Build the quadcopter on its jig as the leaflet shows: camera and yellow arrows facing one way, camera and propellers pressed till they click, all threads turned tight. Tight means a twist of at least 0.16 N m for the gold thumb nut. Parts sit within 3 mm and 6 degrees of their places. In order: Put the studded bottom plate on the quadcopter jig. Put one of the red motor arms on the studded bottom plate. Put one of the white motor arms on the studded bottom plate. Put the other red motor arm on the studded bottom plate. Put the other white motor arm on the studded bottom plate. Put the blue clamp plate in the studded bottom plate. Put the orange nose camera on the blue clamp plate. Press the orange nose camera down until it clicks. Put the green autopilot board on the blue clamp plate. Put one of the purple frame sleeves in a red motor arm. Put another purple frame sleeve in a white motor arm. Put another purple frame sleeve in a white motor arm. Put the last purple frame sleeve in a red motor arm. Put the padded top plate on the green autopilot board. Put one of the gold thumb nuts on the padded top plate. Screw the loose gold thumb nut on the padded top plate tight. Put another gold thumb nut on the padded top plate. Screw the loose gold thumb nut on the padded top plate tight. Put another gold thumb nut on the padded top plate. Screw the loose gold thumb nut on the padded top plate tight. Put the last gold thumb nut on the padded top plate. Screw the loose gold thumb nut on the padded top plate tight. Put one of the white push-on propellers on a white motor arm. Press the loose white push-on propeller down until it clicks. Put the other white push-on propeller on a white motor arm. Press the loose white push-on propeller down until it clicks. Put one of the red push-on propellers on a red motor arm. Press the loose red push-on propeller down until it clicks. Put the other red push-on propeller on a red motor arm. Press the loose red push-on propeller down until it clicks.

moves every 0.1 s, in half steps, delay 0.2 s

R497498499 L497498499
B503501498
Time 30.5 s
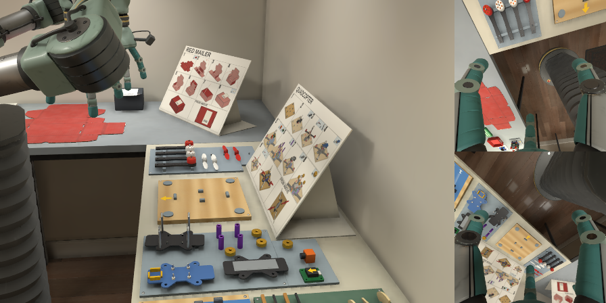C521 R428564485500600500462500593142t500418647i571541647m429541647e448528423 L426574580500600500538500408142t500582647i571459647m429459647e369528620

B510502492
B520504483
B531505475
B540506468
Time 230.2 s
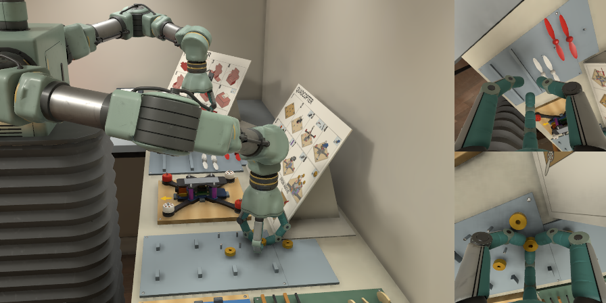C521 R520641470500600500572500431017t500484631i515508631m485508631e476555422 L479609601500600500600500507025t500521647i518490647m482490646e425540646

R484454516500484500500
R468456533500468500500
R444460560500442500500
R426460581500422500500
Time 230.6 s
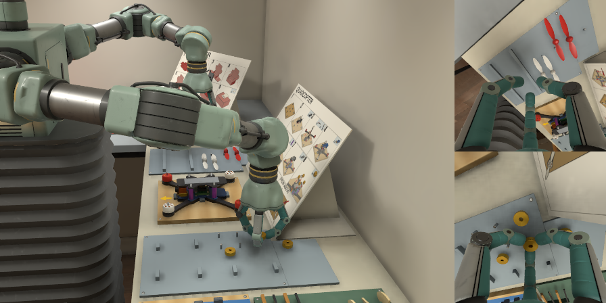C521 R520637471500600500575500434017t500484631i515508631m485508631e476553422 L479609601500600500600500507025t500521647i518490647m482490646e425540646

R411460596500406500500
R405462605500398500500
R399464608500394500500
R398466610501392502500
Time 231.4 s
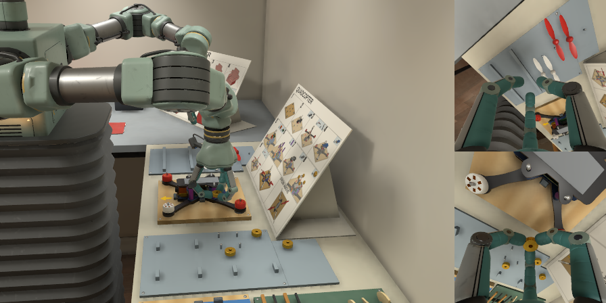C521 R493626501500600500597500526017t500484631i515508631m485508631e480541435 L479609601500600500600500507025t500521647i518490647m482490646e425540646

R432492571500430500500
R452504549500450500500
R472506524500472500500
R487506509
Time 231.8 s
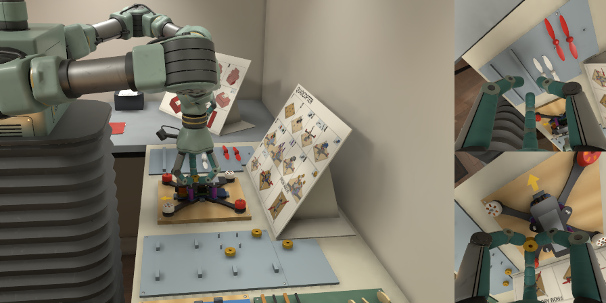C521 R481624515500600500574500567017t500483631i515508631m485507631e482537449 L479609601500600500600500507025t500521647i518490647m482490646e425540646

hold
hold
hold
hold
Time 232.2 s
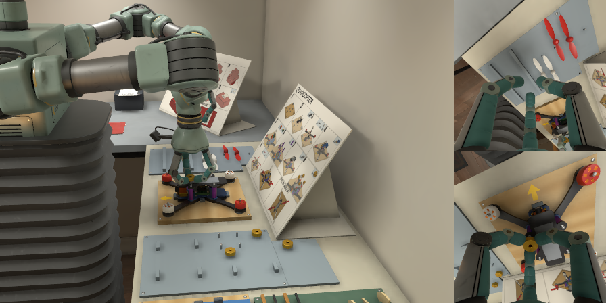C521 R479625518500600500568500573017t500483631i515508631m485507631e483538453 L479609601500600500600500507025t500521647i518490647m482490646e425540646

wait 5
R498496496
R497498495501498502500
R499498494
R499502494
R498506496
R498508496
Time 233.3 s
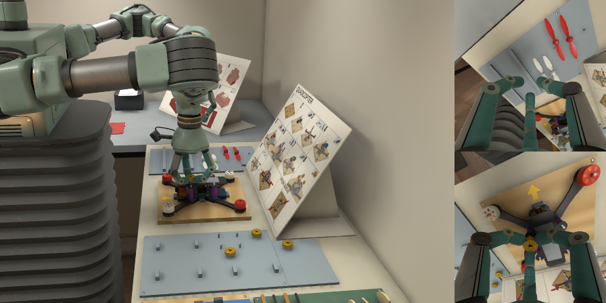C521 R479625517500600500567500574017t500483631i515508631m485507631e483538453 L479609601500600500600500507025t500521647i518490647m482490646e425540646

R497510499
R499508498
R499508498
hold
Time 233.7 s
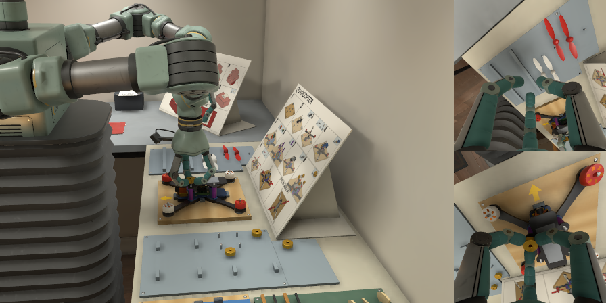C521 R479626517499600500567500574017t500483631i515508631m485507631e483539453 L479609601500600500600500507025t500521647i518490647m482490646e425540646

hold
R496498497
hold
hold
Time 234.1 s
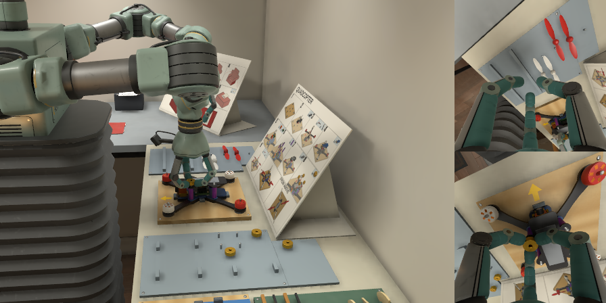C521 R479628517500600500567500574017t500483631i515508631m485507631e483540453 L479609601500600500600500507025t500521647i518490647m482490646e425540646

R496498497500546500500
R496498497500594500500t500507496i488494492m512493492
R498498496500634500500t500508495i487493491m512493491e503540485
R498498496500648500500m513493491
R498498496500652500500
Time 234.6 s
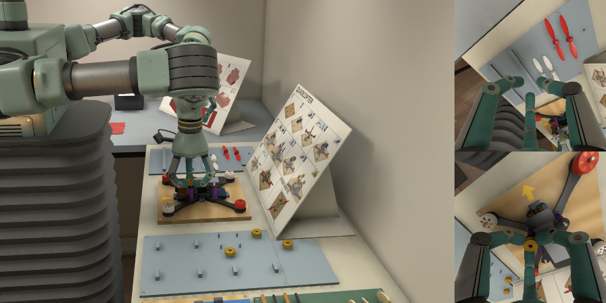C521 R479628517500600500584500554017t500483631i515508631m485507631e483541453 L479609601500600500600500507025t500521647i518490647m482490646e425540646

R498498496500654500500
R498498496502656499500
R499498498502656499500
R497498499500654500500
